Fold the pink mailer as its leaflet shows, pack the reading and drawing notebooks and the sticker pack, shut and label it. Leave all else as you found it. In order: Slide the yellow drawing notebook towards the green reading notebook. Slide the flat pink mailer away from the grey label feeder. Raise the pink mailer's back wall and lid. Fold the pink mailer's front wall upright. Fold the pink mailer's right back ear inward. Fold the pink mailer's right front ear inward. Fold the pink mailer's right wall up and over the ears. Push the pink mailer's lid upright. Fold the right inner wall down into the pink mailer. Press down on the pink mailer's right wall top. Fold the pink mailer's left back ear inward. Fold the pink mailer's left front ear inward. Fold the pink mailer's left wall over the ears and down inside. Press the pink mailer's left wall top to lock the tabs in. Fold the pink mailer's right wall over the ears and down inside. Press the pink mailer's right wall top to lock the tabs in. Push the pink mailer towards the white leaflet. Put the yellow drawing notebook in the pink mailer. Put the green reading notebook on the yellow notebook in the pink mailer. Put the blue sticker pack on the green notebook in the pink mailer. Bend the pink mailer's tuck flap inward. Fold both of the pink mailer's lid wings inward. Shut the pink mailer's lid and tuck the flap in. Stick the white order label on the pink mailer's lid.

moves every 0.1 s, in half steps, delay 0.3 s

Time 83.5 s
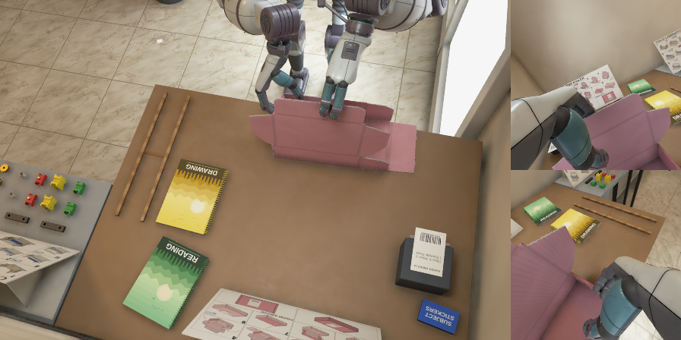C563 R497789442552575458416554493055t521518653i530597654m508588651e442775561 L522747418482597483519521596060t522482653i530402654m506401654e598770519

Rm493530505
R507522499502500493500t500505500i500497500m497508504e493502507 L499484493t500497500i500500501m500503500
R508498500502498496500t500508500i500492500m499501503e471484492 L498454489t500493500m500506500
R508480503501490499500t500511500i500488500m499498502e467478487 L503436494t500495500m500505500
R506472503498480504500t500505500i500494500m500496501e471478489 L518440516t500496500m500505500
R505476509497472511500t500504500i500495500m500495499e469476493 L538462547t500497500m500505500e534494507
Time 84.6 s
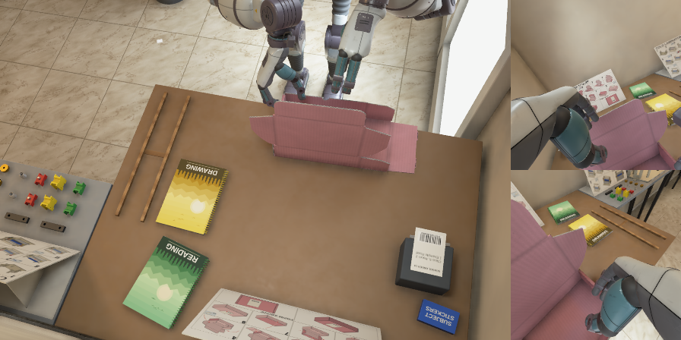C563 R499783445552580469415545473038t521528653i530587654m506587654e432769557 L530734428482597482519522596048t522475653i530401655m506411654e603767516

R505504509496468517500t500498500i500502500m500501500 L553562481512468513500i500503500m500500501
R505506512496468517500e470480497 L551562475511466515500i500504500m500499501
R505504512498470518500e471478494 L549560477511466515500t500501500
R507502510498468518500 L549562477509468513500t500498500i500502500m500501500
R507506510499468517500 L551564475511468512500t501500500i500502500m500500499
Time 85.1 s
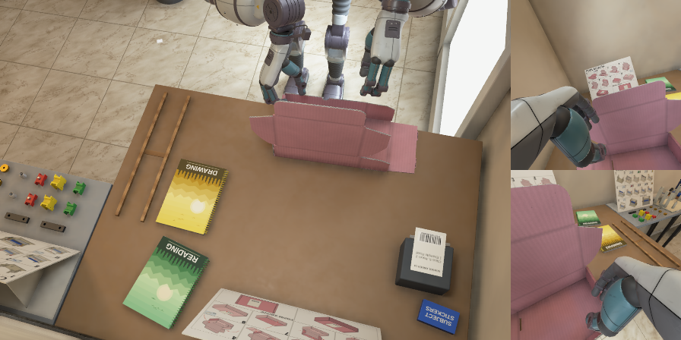C563 R500784448545587482421530447035t522530653i530586654m506586654e426764556 L546746430475596484494515599042t521472653i530406655m506412655e610776531

R507504510499468517500 L551560475509466513500t500501500i500502500
R508504512498468518500e490494504 L549560477509466513500t500501500
R505506512496468517500 L551560478509466513500
R508506512498470515500 L551560478509468513500
R507504510498470518500 L549560477509468513500
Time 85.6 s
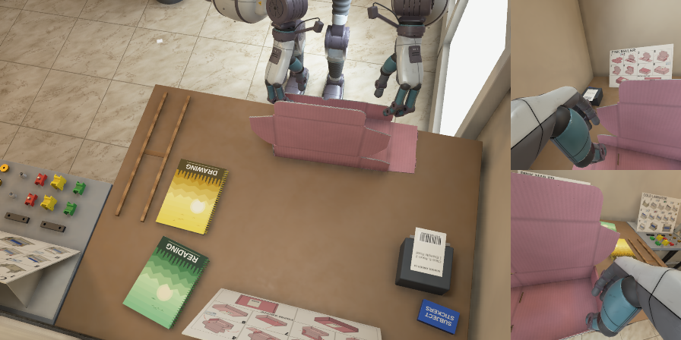C563 R501784451533594491436516425036t521530653i530586654m506586654e419758554 L559761424467593484463503593040t521472653i530411655m506412654e606782539

R509504510498468518500 L549560477509466513500
R508508512498468518500 L549560477509466513500
R506510513499468517500 L549558477508468512500
R508510512498468515500e480478493 L549558477508468512500
R509514513496468517500 L540548482508474509500
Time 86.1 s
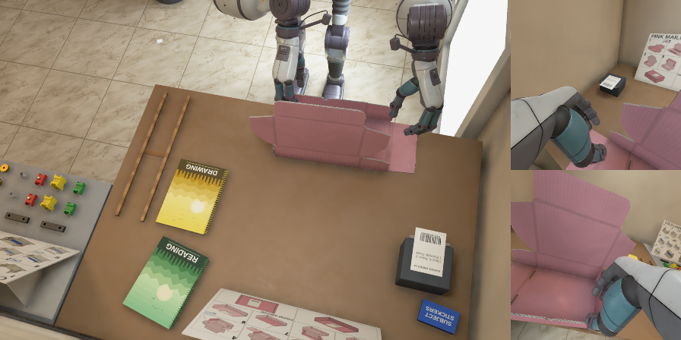C563 R503786454518598496459504409036t521530653i530586654m506586654e416755553 L573777418460590481438489578040t521472653i530412654m506412654e600786545

R509520513498468518500 L519526491504486504500
R509528510498474515500
R511544506500482508500
R511556503501490504500
R510562499e510516508
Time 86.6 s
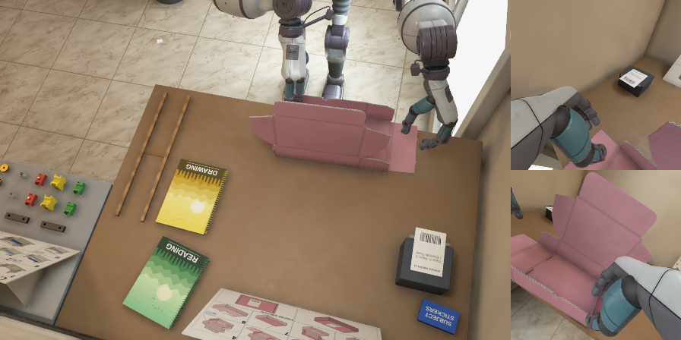C563 R504789458502600497487497401036t521530653i530586654m506586654e411750552 L582787413456587477425479562040t521472653i530412654m506412654e595787545

R506550497
R504526499
hold
hold
hold
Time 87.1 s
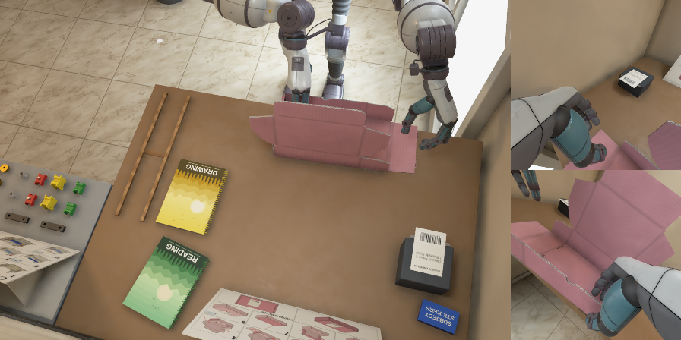C563 R506803458499600497493497400036t521530653i530586654m506586654e413753553 L582787413457587477425479562040t521472653i530412654m506412654e595787545

hold
hold
R500500503
hold
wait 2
R500502500t500503500i500498500m500497500
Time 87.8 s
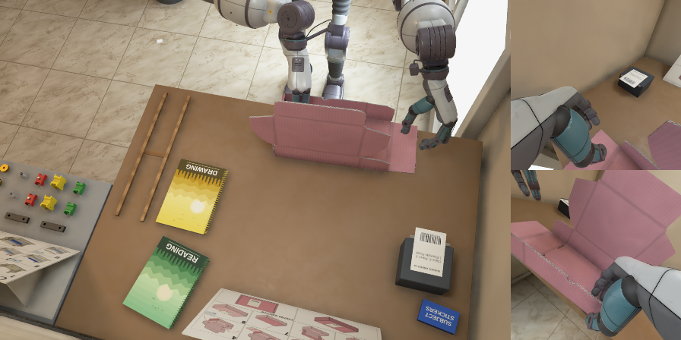C563 R506803458499600497493497400036t521530653i530586654m506586654e414754554 L582787413457587477425479562040t521472653i530412654m506412654e595787545

Rt500505500i500496500m500496500
Ri500496500m500496500
Rt500504500i500496500m500496500
Rt500503500i500496500m500496500
Rt500503500i500496500m500496500
Rt500503500i500496500m500495500
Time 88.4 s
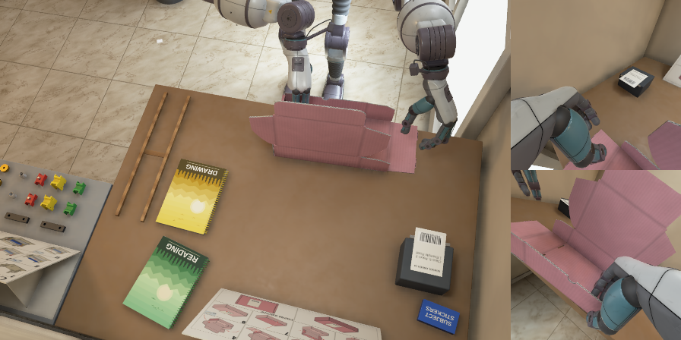C563 R506803458499600497493497400028t522534653i530583654m506583654e413754554 L582787414457587477425479562040t521472653i530412654m506412654e595787545

Rt500503500i500495500m500496500
Rt500503500i500495500m500495500
Rt499504500i500495500m500495500
Ri500495500m500495500
Rt500504500i500495500m500495500
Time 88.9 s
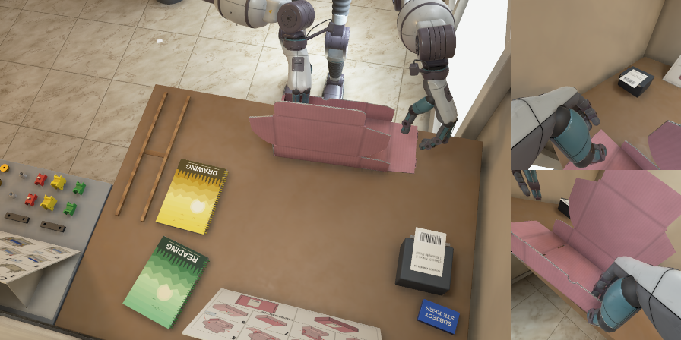C563 R506803458499600497493497400018t522538653i530577655m506576654e413754554 L582787414457587477425479562040t521472653i530412654m506412654e595787545

Rt500504500i500495500m500495500
Rt500504500i500495500m500495500
Rt500504500i500495500m500496500
Rt500504500i500500499
Rt501507498i500494498m500498499
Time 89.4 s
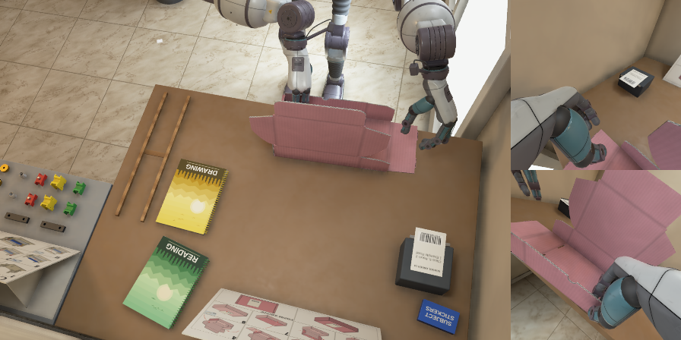C563 R506803458499600497493497400005t521544653i530569655m506569654e413754554 L582787414457587477425479562040t521472653i530412654m506412654e595787545

Rt502516494i500488495m500496497
Rt503524490i499482493m501493496
hold
Rt502524491i499482493m501493497
Rt502523491
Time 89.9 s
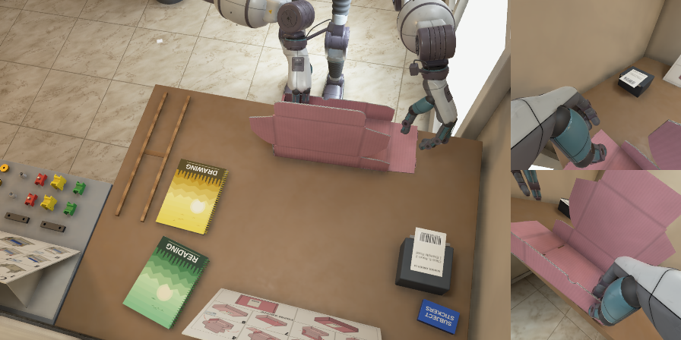C563 R506803458499600497493497400000t522547653i530567655m506565654e414754554 L582787414457587477425479562040t521472653i530412654m506412654e595787545

hold
hold
R497506500495500488500 L493526463e498490477
R493512501490498474500 L488550424
R490518501490498468500 L483562407
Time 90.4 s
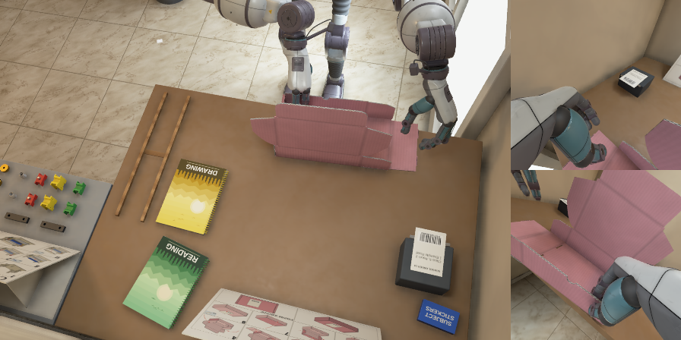C563 R506803458499600497493497400000t522547653i531566655m507564654e413754554 L582787414457587477425479562040t521472653i530412654m506412654e595787545

R490520501491498470500 L477562410
R494520500494500481500 L467562422
R497518500498500491500 L455556438
L441540468e477490481
L435524494e500498497
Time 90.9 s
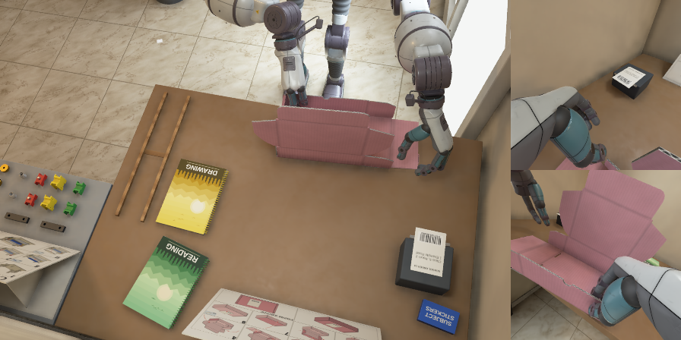C563 R506803458519598490493491401000t523547653i531565655m507564653e408757564 L579799397457587478425478563040t521472653i530412654m506412654e592782535

L459512524499494499500e509512519
L489508548503490497500e505522536
L506502557503486497500
L507498558503484494500
L499502561505484493500e518518535
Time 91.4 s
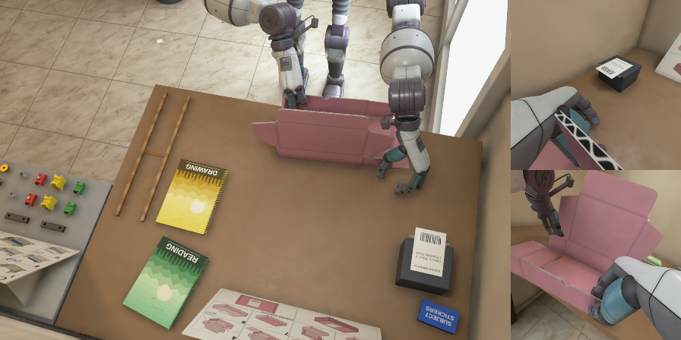C563 R506803458522597488493490401000t523547653i531565655m507564653e407758566 L566808391458588477424479561040t521472653i530412654m506412654e588780531

L487504560506482492500e523512528
L476504554506482492500e499512523
L460502548506482492500t499501500e490506512
L449502539506482492500e493500498
L442500526505484493500t499501500e482496489
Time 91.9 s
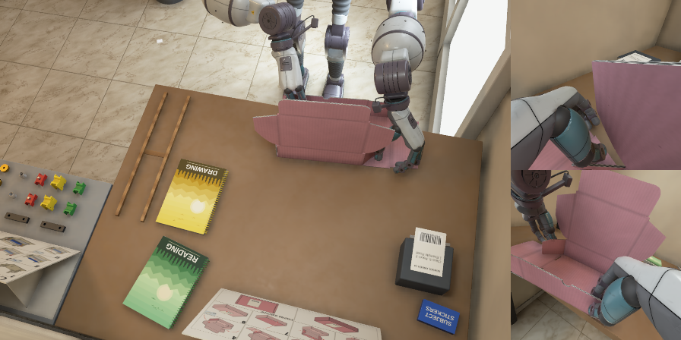C563 R506803458522597488493490401000t523547653i531565655m507564653e407758566 L566809408466590474414482548039t522472653i530412654m506412654e591786542

L437504514503490494500e487492480
L433502501500496494500t499502500e488488473
L435502489499498493500e464490476
L440502482500498494500e443492482
L462502486e459496488
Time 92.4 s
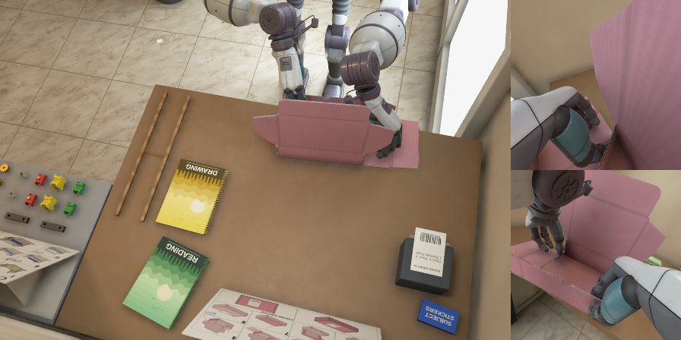C563 R506803458522597488493490401000t523548653i531565655m507564653e407758566 L553809417476593472407486534039t521471653i530412654m506412654e587787542

L487496495t501501501
L509464516500500500500
L520426533
L529412547t502500500
L537424555500502500500e537506517
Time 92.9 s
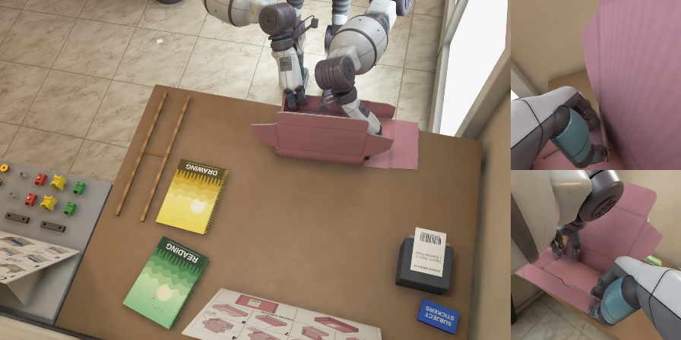C563 R506803458522597488493490401000t523548653i532565655m507564653e407758566 L542809415480594471406490533041t520473653i530412654m506412654e579785538

L555452561497502500500t501499499e558514537
L573482566497502500500e570520558
L583500570497502500500t499499500e575522573
L583502570494502500500e577518579
L582508569496502498500e577514584
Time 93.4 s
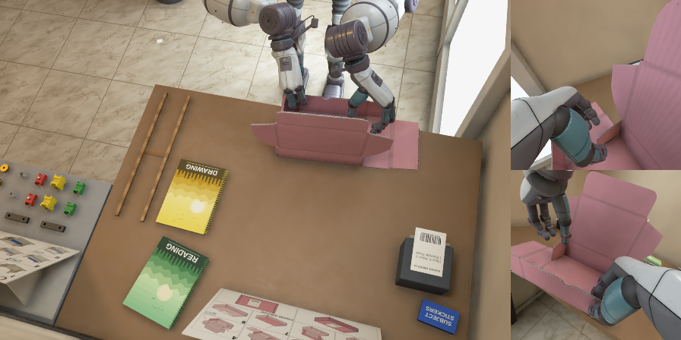C563 R506803458522597488492490401000t523547653i531565655m507564653e407758566 L551790428480593469406491534041t522473653i530412654m506412654e587787544

L576518563497502500500e570510585
L555546542497502500500e550506579
L530578521e530506565
L510588499e510506540
L498580480503502500500e499504514
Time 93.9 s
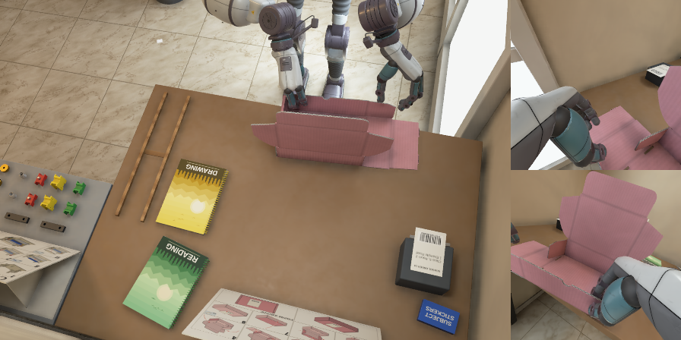C563 R506803458522597488492490401000t523548653i531565655m507564653e407758566 L572791447479591465407493536040t521472653i530412654m506412654e607792565

L492546459506504503500
L487514444510506505500
L477500440513508505500t501500500
L467500443517510506500
L457498453522510507500e467484419
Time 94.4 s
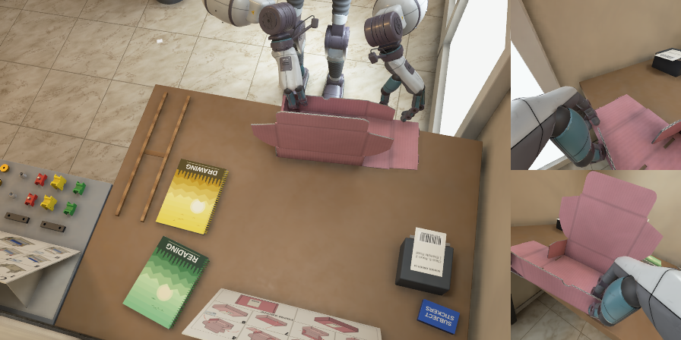C563 R506803458522597488492490401000t523548653i532565655m507564653e407758566 L575809446478592467408491538040t521472653i530412654m506412654e610793573

L448496461527510503500e460480415
L443498473528512501500t502500500e457478420
L438500486530514500500e458478433
L439500501526518498500e465484450
L441500513521520500500t502501500e474490469
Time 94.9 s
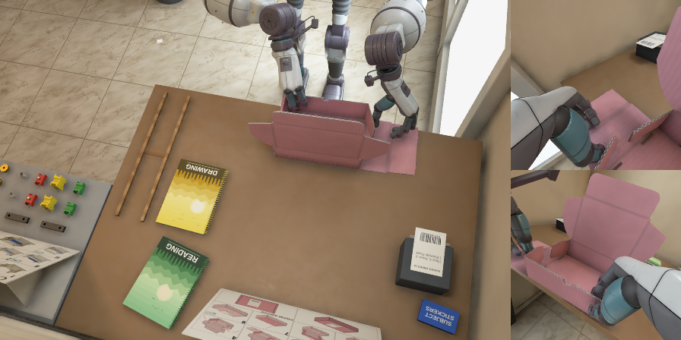C563 R506803458522597488492489401000t523548653i532566655m507564653e407758566 L566809433471595486412480543040t520472653i530412654m506412654e601789552

L449502527517522501500
L457498533513522502500
L475500523507514502500t500502500
Lt499502500
hold
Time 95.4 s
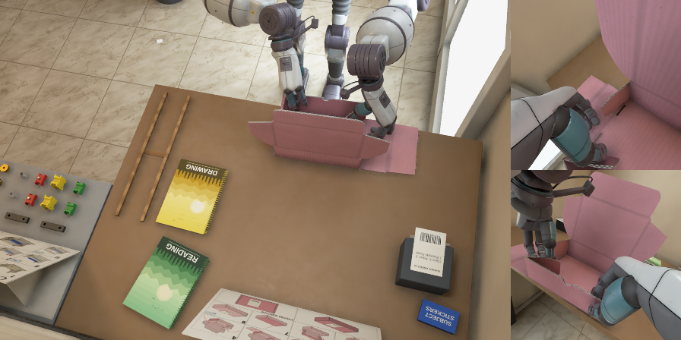C563 R506803458522597488492489401000t523548653i532566655m507564653e407758566 L550809436471595512420469551039t523471653i530412654m506412654e593785541

Lt498501500
L501494499t498504500i500498500m500498501
L505460493489500502500t498508499i500494500m500494500
L509422489474500505500t498512499i500491500m500491500
L520414492469496507500t499512499i500492500m500492500e530502516
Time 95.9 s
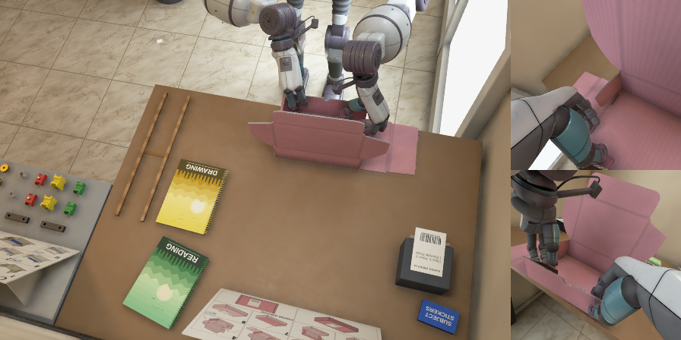C563 R506803458522597488492489401000t523548653i532566655m507564653e407758566 L547809439471594516423467555040t523473653i530412654m506412654e593785541

L530428500469492507500t499509500
L541460509469488504500t500501501
L552486518469484504500t501497501
L560502524469482504500
L561506525470480506500t501497500
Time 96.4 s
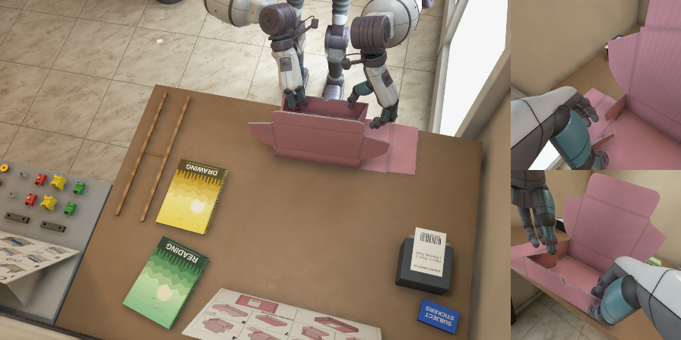C563 R506803458522597488492489401000t523548653i532566655m507564653e407758566 L551792437467594495423476559063t521486652i530402655m506402654e598786545

L558508525470480506500
L558508525469480504500t500499500e533514592
L558510525469478504500e530510592
L560510524469478504500
L557510524469480504500
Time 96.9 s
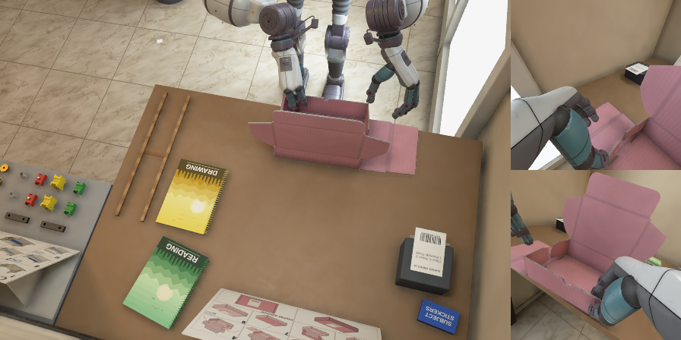C563 R506803458522597488492489401000t523548653i532566655m507564653e407758566 L566790441467587464415489551061t522483653i530402655m506402654e608792566

R500514503 L557510524470480503500
R503502500e500494494 L557512524470480503500e500502586
R503490494504502499500e502488485 L558512522469478504500e495500583
R501474483516502496500 L558514522469478504500
R497460476524500494500 L557522524469480504500e482498576
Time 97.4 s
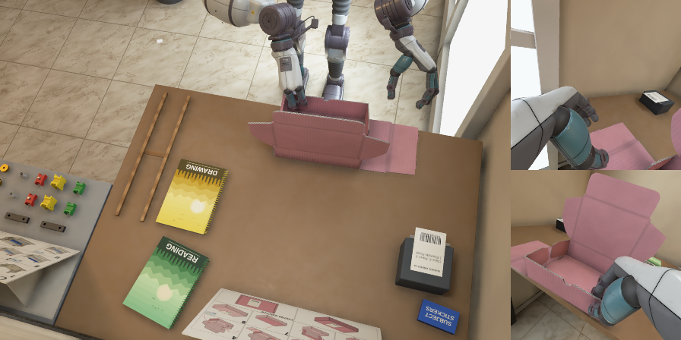C563 R506803458522597488492490401000t523548653i532566655m507564653e407758566 L581790447473572436407498537060t522482653i530402655m506402654e613794591

R494456473529500493500 L549550521474482505500e509490560
R494460473531500493500 L542578516479484503500e508490547
R496458471531500493500 L524594508e489498535
R495464474529500493500 L507598499496496501500e477504516
R495478486517500495500 L494560473e480510481
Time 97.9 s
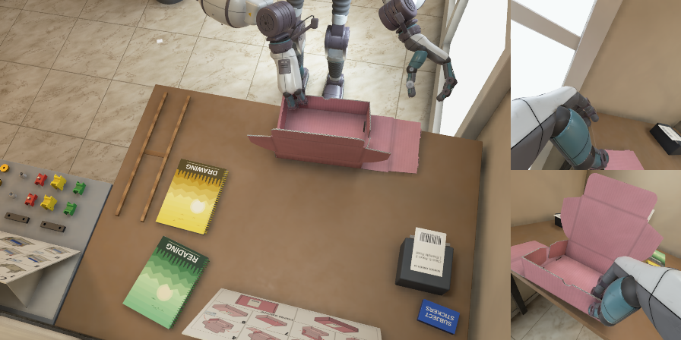C563 R506796454525597503491505401000t523548653i532566655m507564654e408751557 L597795452484551415402502520060t522482653i530402655m506402654e612793610

R497490494 L487516447500500500500e483512448
L486496437e485512436
R500502500 L486494434e486510434
L486496437e486508437
R501506501499500499500 L487496444e487506444
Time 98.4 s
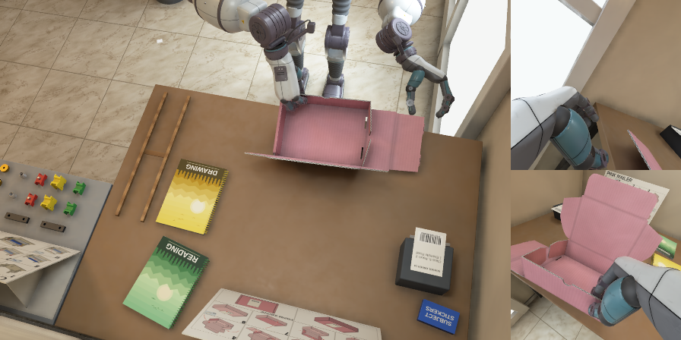C563 R505788450529593521492524403000t523548653i532566655m507564654e411744547 L599812447487545412401502516060t521482653i530402655m506402654e608794609

R502520511487500501500 L493498466
R503538524474500505500
R506546533470500506500
R507542531467500506500
R507544529470500506500
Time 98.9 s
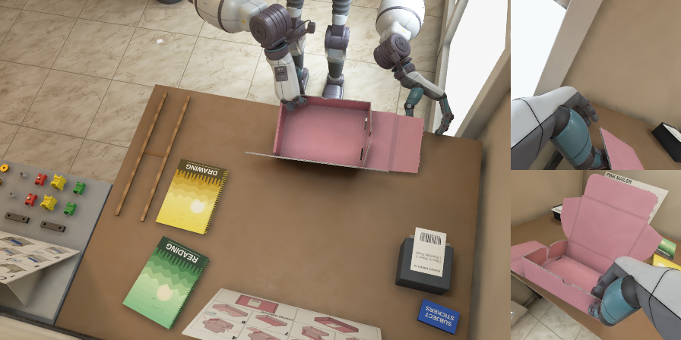C563 R505790450528594517492521403000t523548653i532566655m507564654e410745549 L595810432487545412401502516060t521482653i530402655m506402654e605796594

R507548526473500506500e495536551
R504542516483500502500
R501534507 L500500500
R500528503
hold
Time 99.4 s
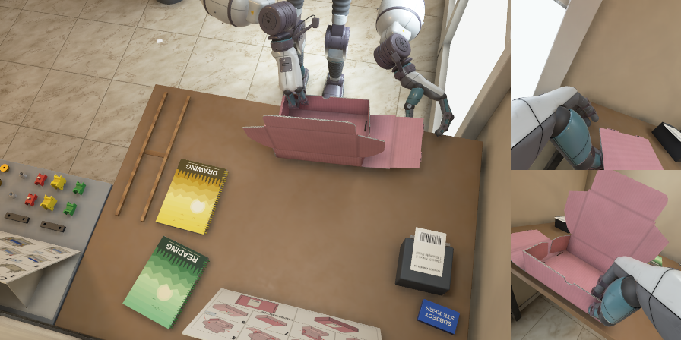C563 R506801457523597491491493401000t523548653i532566655m507564654e407756563 L596810432487545412401502516060t521482653i530402655m506402654e605796594

hold
hold
Lt502501500
L497498497
L497496497
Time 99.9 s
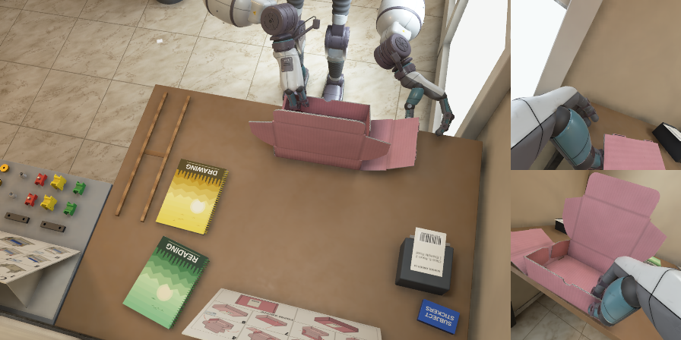C563 R507804457523596487491489401000t523548653i532566655m507564653e407758565 L596810433487545412401502516060t521482653i530402655m506402654e605796594

hold
L497498497
hold
hold
L495488491507512505500t501502500
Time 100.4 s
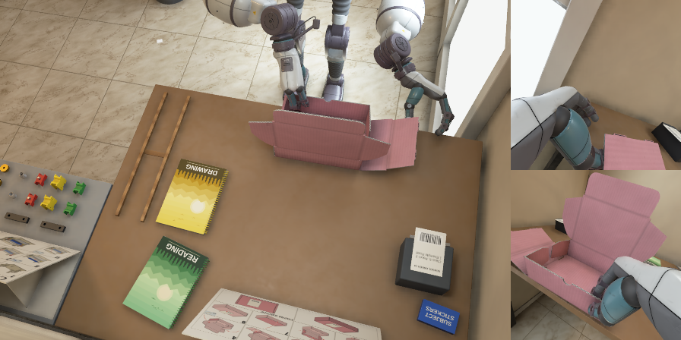C563 R507804457523596487491489401000t523548653i532566655m507564653e407758565 L595810433487545412401502516060t521482653i530402655m506402654e605796594

L492476485514524512500
L492468483516530515500t501502501e592472473
L491470484518530514500t501501501e601464465
L488470484518532514500
L485468484519530515500
L474462489523528514500t501499500
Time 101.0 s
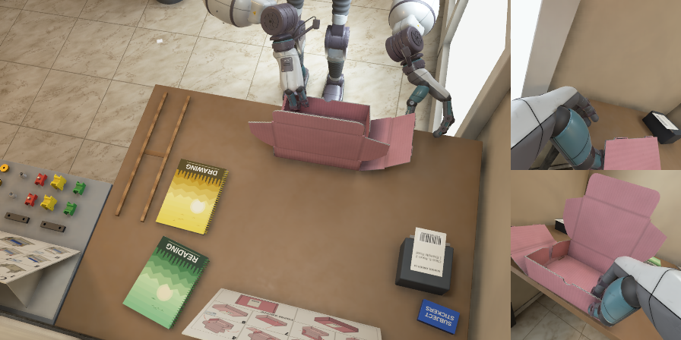C563 R507804457523596487491489401000t523548653i532566655m507564653e407758565 L593805430469551420405493532061t521484653i530402655m506402654e616793591

L461458495528524513500
L450456502531520510500e548460431
L443460506532518509500t501500499e530466426
L440464509532516506500e512474424
L436474510534514504500
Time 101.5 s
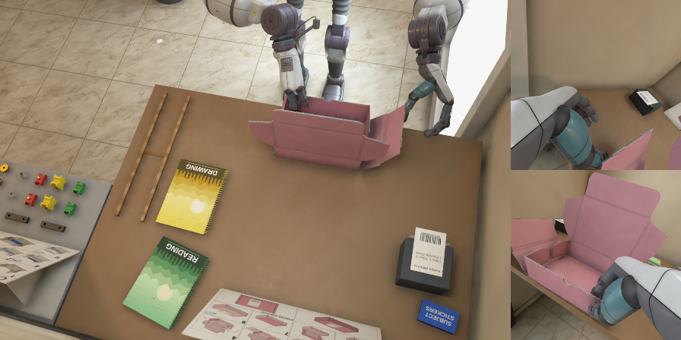C563 R507804457523596487491489401000t523548653i532566655m507564653e407758565 L585796429446560441417473549060t521482654i530402655m506402654e637782579

L435480508535512506500
L430488507534512507500t501502500
L429498502522510507500
L429508497510508508500t500503500e460508468
L432520494e461514481
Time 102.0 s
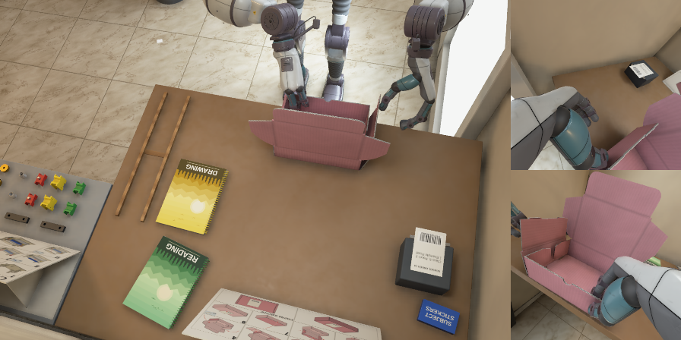C563 R507804457523596487491489401000t523548653i532566655m507564653e407758565 L568789433436569467426454548059t522481653i530402655m506402654e638777560

L437532493e459516488
L452552492t500503501e466518498
L471554489500498500500t500503501e474514505
L488540492
hold
